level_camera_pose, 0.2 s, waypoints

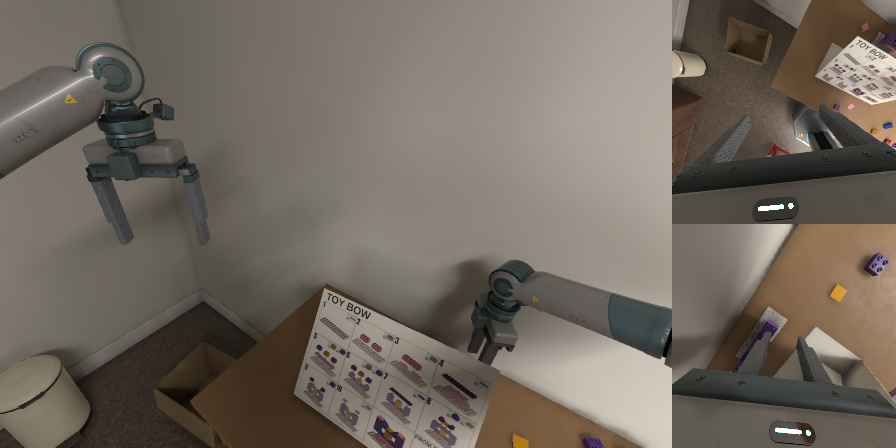R 352 677 492, -5 100 1, -13 1 -99, 48. L -303 290 456, 0 100 0, 100 0 -2, 128. Base. Camera 1568, 0 50 86, 100 0 0
R588669373495600501487501401048 L424572364500600500600500498128 B500500500

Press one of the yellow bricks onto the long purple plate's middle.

R599670353493600499513500401048
